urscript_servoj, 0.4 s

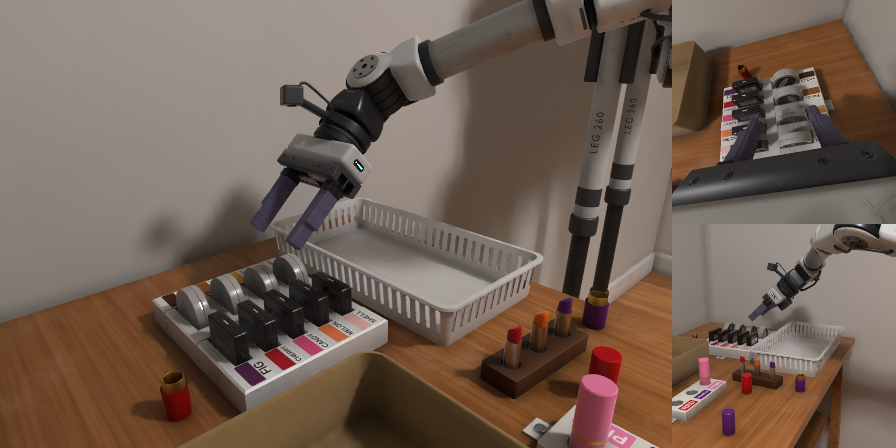R joints -11 109 113 90 -58 -55 91, 887 -303 105, 73 -11 -68, -15 -99 0, 66. Torso joints 574. Camera 1246 111 316, -69 -63 -36, -66 75 -3
servoj([-0.1866, 1.9010, 1.9742, 1.5668, -1.0160, -0.9674, 1.5907])
rq_move(101)
set_torso([0.574])

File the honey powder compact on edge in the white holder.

servoj([-0.2950, 1.9070, 1.8257, 1.6879, -1.0635, -1.0780, 1.6588])
